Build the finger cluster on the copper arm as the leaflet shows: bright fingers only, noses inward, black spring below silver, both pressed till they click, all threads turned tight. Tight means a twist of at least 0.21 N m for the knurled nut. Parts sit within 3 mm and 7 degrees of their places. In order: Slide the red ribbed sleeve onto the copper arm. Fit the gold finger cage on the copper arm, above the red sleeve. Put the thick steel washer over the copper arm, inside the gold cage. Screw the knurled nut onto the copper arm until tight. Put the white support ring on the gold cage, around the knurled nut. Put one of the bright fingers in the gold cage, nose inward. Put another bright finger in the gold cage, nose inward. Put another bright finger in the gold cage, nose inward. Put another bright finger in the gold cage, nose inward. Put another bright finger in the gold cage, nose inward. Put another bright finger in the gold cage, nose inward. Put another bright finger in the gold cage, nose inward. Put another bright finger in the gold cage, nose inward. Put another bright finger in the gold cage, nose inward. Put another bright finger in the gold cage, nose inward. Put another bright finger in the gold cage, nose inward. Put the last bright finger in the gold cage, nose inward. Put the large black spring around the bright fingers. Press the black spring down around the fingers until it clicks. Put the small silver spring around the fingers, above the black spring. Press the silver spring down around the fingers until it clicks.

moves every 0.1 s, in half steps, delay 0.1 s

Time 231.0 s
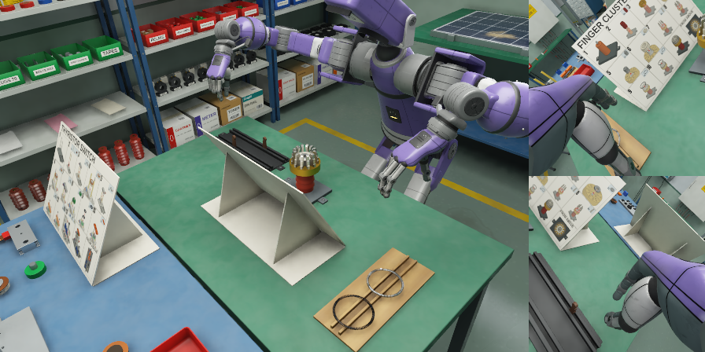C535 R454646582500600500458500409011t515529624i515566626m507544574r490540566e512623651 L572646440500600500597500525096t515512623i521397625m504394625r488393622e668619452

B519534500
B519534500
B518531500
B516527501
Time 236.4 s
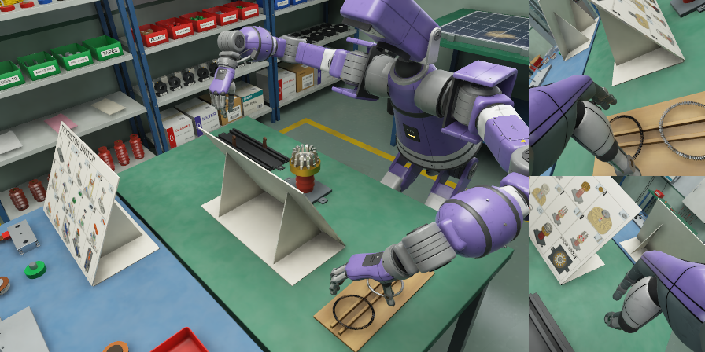C535 R459646554500600500458500409011t515529624i515566626m507544574r490540566e517623625 L539681392500600501587500451096t515510624i521396625m504396625r488395622e621623413

L491522495
hold
hold
L500500500
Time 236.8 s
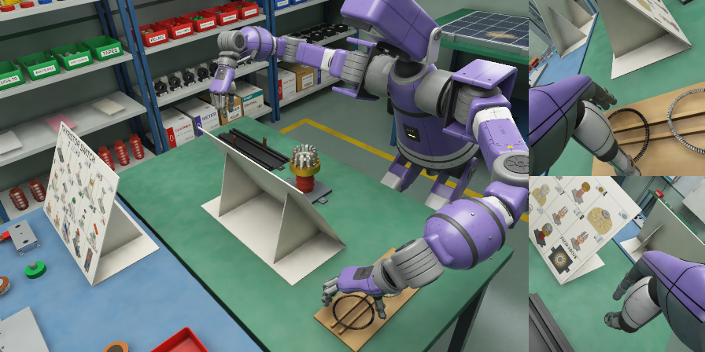C535 R459646554500600500458500409011t515529624i515566626m507544574r490540566e517623625 L536687390500600500587500450096t515510624i521396625m504396625r488395622e617627413

L498502499
L498508499
L496514500
L496516500
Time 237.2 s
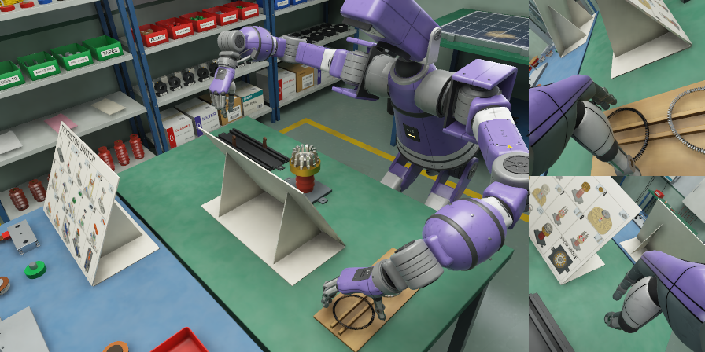C535 R459646554500600500458500409011t515529624i515566626m507544574r490540566e517623625 L536688390500600500587500450096t515510624i521396625m504396625r488395622e616627413

L498514499
L500510500
L500506500
hold
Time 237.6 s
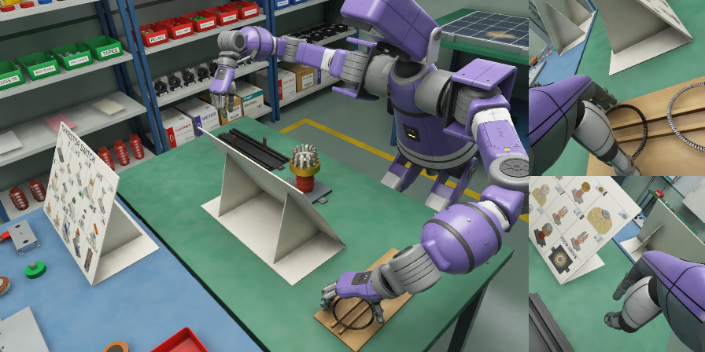C535 R459646554500600500458500409011t515529624i515566626m507544574r490540566e517623625 L535690390500600500587500450096t515510624i521396625m504396625r488395622e615629414

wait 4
L501500503
hold
hold
hold
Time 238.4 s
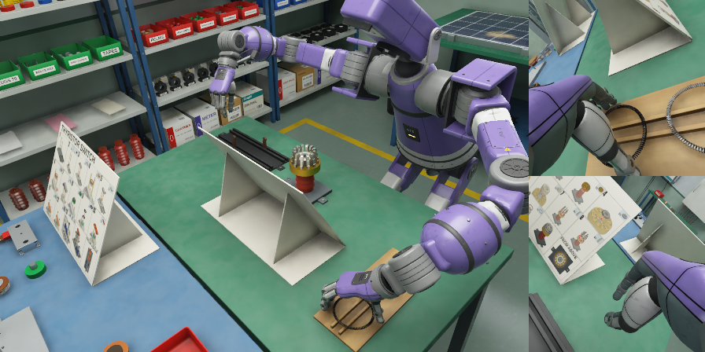C535 R459646554500600500458500409011t515529624i515566626m507544574r490540566e517623625 L536691391500600500587500450096t515510624i521396625m504396625r488395622e616629414

Lt500493501i500506501m500505500r500505500
L501502498
Li500506500m500505500
Lt500496500i500504500m500505500r500505500
Lt500501500i500498500m500505500
